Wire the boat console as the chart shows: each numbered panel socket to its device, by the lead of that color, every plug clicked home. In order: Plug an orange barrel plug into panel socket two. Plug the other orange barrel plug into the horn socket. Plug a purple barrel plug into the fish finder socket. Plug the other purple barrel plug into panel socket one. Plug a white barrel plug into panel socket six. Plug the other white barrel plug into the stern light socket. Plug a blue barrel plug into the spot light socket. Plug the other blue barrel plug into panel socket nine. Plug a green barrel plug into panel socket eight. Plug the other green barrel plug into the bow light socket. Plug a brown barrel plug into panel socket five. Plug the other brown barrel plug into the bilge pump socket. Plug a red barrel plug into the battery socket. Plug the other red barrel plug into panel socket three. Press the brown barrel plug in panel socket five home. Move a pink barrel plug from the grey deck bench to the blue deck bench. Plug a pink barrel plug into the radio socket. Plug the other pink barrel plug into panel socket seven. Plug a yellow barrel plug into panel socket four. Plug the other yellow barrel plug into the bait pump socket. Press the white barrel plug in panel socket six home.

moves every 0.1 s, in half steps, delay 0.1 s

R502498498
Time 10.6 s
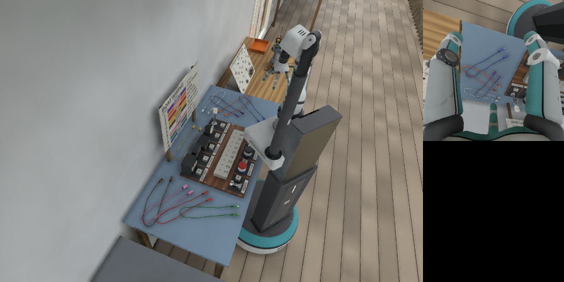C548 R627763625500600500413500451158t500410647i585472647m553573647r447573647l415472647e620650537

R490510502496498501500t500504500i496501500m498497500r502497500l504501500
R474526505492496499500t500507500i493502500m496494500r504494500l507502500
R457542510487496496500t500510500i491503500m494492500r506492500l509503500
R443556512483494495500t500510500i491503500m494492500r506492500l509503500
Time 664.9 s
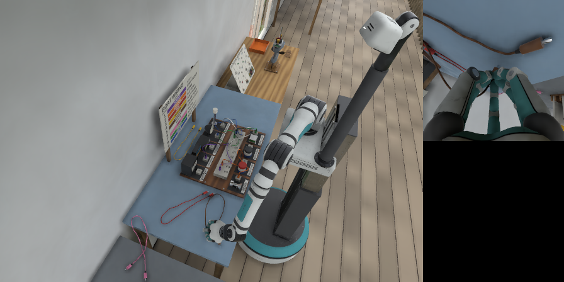C548 R511834391452580537422481440006t500489645i511496645m506508645r494511646l488494645e577702418

R503498504
hold
hold
R502498502
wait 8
R506510499508500511500t500503499i495502498
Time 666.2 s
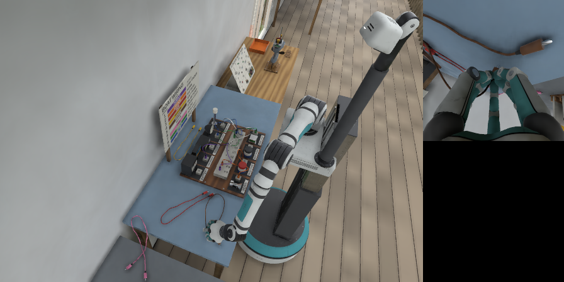C548 R511834391452580537422481440006t500489645i511496645m506508645r494511646l488494645e578702417

R511518494515500518500i496502498l506504497
R515518493510500512500m497497498r502494497l505504497
R511508494500500502500t500502499i496501498
R508506499495500493500t500501499i498501499m499499499r501496498l504503498
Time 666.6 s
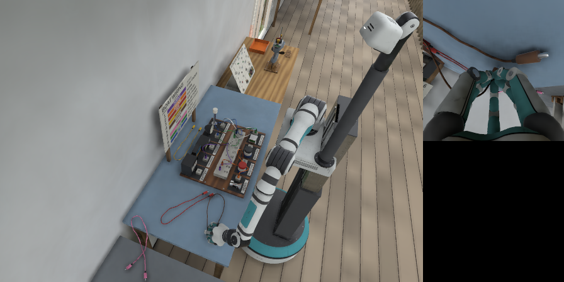C548 R513837389446573542424479439007t500489645i511497645m506508645r493511646l487494646e581709415

R506506499489500486500t500498500i501500500m501501500r500498499l501502499
R504502501481500473500t500497501i503499501m502503501r499500500l500501500
R503498506473500464500l501501500
R499494506468500461500t500498501
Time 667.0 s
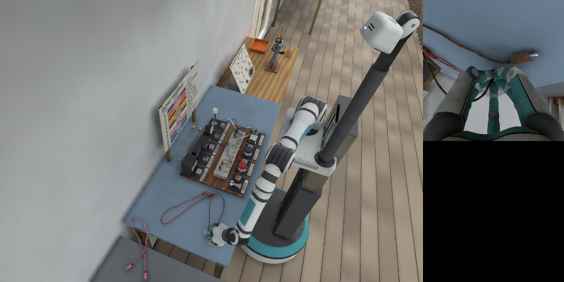C548 R514837388454581536422483440011t500487646i512496645m507510646r492513647l484495647e579705417

R499492508468500459500i501500501m501501501r500497500
R498494509468500459500r500497499l503502499
R495494507468500461500r500496499
R493494507468500461500l503503499
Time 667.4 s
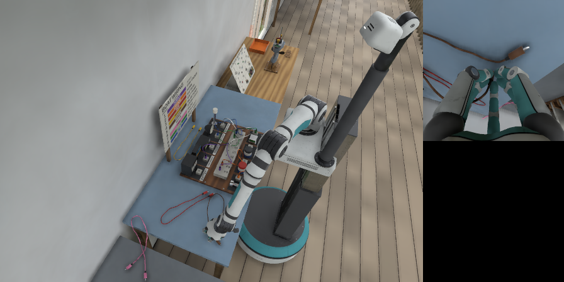C548 R514835389484598513418494443014t500486647i514496647m508512647r492514647l485493647e568693427

R493496507468500461500r500496499l503504499
R494496509468500461500l503505498
R495498507469500463500r499495499
R498500502477500474500r498495498l503506498
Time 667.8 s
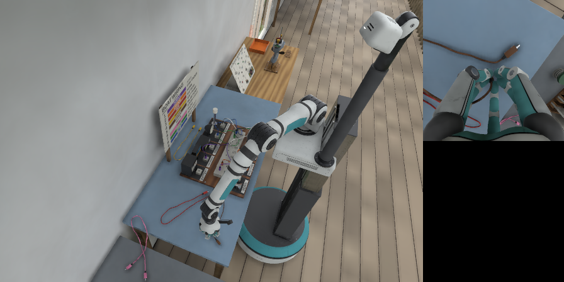C548 R513834389509599494417504444014t500485647i514496647m509512647r493514647l486493647e561695434

R502500502485500484500r498494498
R502502502487500482500r497494498l502507498
R500504502484500479500
Rr497493498l502508498
